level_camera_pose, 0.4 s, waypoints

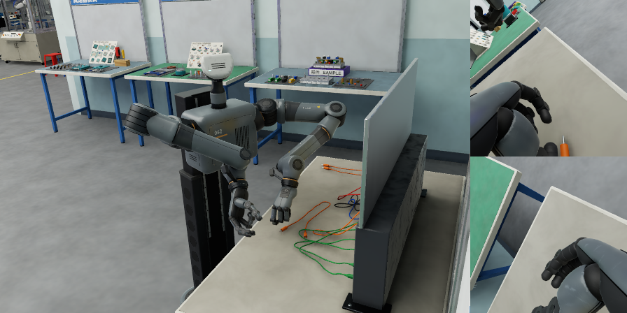R 11 717 1158, 62 23 -75, -54 82 -20, 37, tips 17 20 124, 26 73 125, 6 74 125, -13 40 67. L 120 874 1421, 2 100 1, 44 -1 90, 14, tips 17 -25 108, 26 -68 109, 6 -44 75, -13 -40 67. Base. Camera 921, -2 39 92, 100 6 0
R503679540562523425446582480037t500500500i500500500m500500500r500500500 L530719605502600501544499590014t500500500i500500500m500500500r500500500 B500500500

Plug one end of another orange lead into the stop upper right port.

R503679539562523425446582480036r500500501 L530719604501600501583498556014t500500499
